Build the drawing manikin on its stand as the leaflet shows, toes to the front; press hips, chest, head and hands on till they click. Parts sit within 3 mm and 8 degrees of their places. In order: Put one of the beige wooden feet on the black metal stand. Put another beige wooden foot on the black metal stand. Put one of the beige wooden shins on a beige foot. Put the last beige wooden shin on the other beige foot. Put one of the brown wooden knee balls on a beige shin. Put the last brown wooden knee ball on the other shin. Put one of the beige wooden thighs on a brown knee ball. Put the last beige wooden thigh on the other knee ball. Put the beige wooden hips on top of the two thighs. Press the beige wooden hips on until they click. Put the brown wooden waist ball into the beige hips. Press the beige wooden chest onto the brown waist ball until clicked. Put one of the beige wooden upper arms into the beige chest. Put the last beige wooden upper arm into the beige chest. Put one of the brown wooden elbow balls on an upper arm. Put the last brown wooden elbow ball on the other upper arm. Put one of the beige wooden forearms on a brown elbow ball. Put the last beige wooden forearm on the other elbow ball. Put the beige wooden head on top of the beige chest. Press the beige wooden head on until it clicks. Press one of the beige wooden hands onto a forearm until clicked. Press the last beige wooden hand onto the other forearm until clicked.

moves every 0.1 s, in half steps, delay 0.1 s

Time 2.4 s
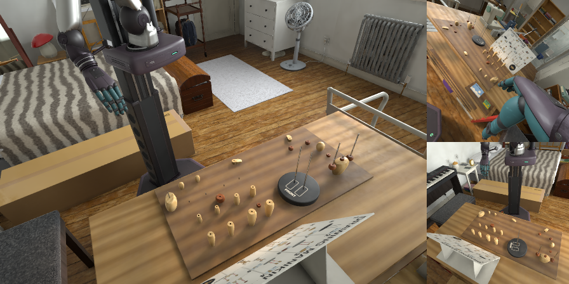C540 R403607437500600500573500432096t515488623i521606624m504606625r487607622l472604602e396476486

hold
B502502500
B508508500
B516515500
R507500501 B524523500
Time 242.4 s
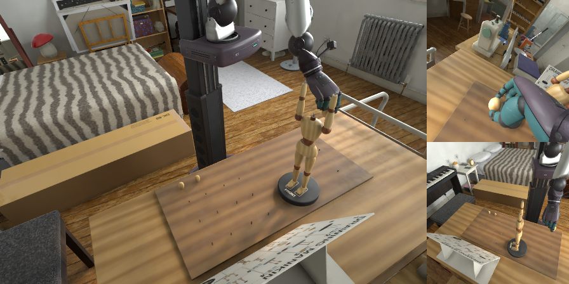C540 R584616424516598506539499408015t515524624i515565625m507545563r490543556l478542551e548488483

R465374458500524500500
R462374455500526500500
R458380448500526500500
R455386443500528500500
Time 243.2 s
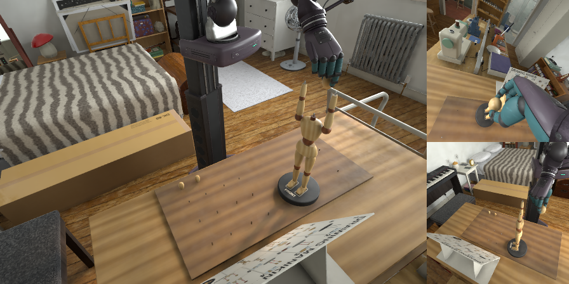C540 R569581403517598501508500400015t515524624i515565625m507545563r490543556l478542551e523475490

R427516407500522500500e503520443
R438532422500518500500e511524443
R456538447500512500500e516524452
R475538472e518520465
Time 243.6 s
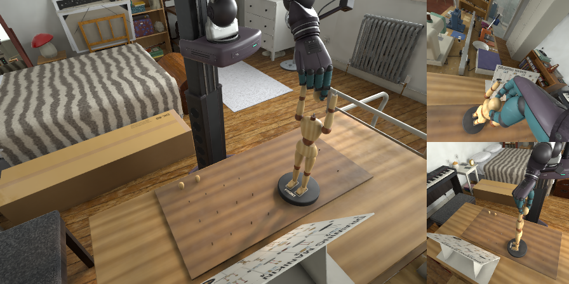C540 R559585389517598500497501400015t515524624i515565625m507545563r490543556l478542551e523479481

R488530489e516514479
Re512508489
R499508501
hold
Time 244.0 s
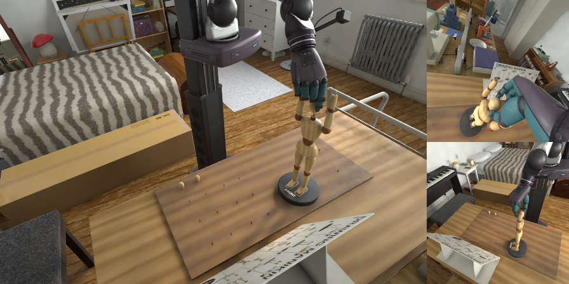C540 R558589387517598500496500400015t515524624i515565625m507545563r490543556l478542551e525480478

hold
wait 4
R499498504
hold
hold
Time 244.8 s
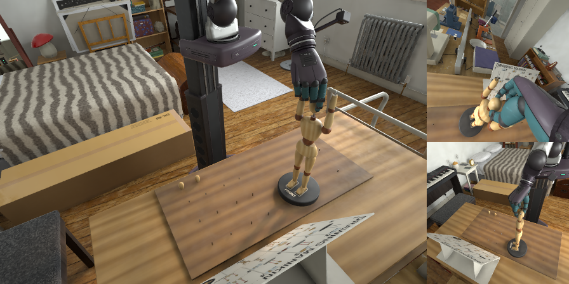C540 R558590388517598499496500400015t515524624i515565625m507545563r490543556l478542551e526480478

hold
hold
R499500499503500500500
R498502496507500501500
R498504496510500501500
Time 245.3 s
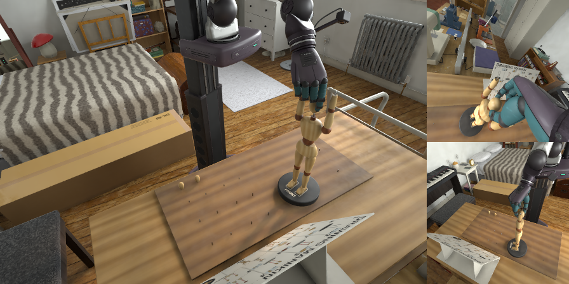C540 R558590387517599501496502400015t515524624i515565625m507545563r490543556l478542551e525480478

hold
R499504501
R499504501
R499508501
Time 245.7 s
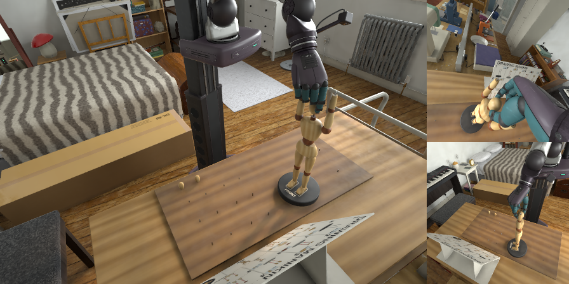C540 R558591387517599504496505400015t515524624i515565625m507545563r490543556l478542551e524481476

R499510501
R499512501
R497510503
hold
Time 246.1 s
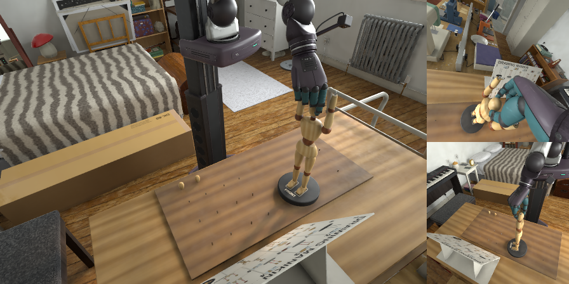C540 R558593387517599504496505400015t515524624i515566625m507545563r490543556l478542551e525482475

hold
R499502501t501512497i501489497
Rt500506499i500495499
Rt500499500i500501500
R499500501t500497500i500503500
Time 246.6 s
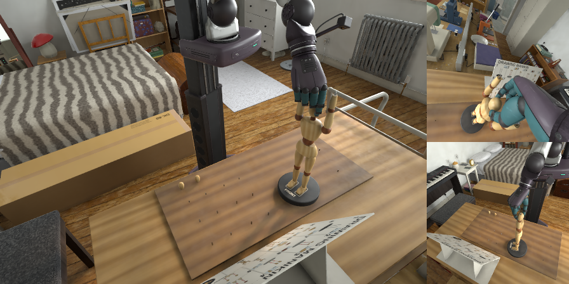C540 R558593387517598504496505400016t515524624i515566625m507545563r490543556l478542551e525482475

R497486503497500500500t500495500i501504500
R497470503494500500500t500494500i500507500m500499504r500499502l500499501
R497456506492500500500t500498500m500499507r500498506l501498505
R499456507492502500500i500503500m500499507r500499504l500499504
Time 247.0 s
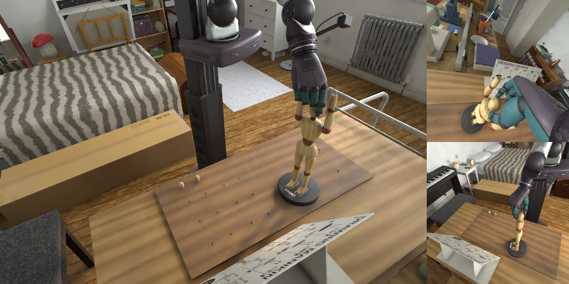C540 R558590387517599502496503400024t515519624i515572626m507544565r490542557l478541551e525480477

R499468507m499500506r501497504l501498504
Rm499500504r500498504l501498503
Rm500500503l501499503
Rr500500502
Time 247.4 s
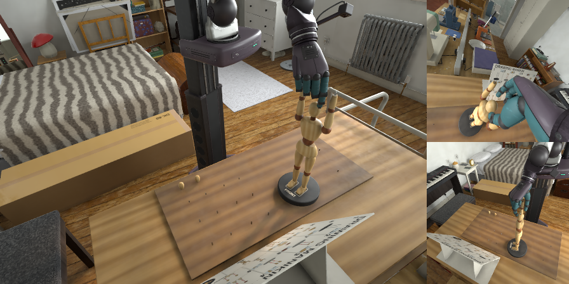C540 R558585388516599499495500400024t515519624i515574626m506543573r490539563l479538557e525479481

Rr500500502l500500501
Rl500500501
Rt500505500i500495500r500501502l500500501
hold
Rt500505500i500495500
Rt500504500i500494500
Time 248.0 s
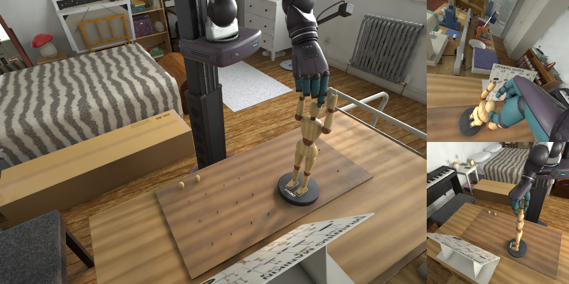C540 R558585388516599499495500400018t515524624i516570626m507543574r490540566l478539559e525479481

Rt500504500i500494500
Rt500504500i500494500
Rt500504500i500494500
Rt500504500i500494500
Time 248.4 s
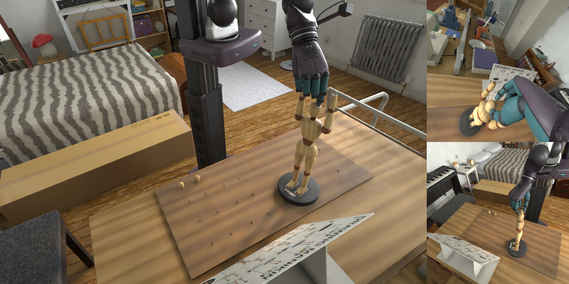C540 R558585388516599499495500400010t515528624i516563626m507543574r490540566l478539559e525479481

Rt500504500i501494500
Rt500505500i501494500
Rt500505500i501494500
Rt499505500i500494499
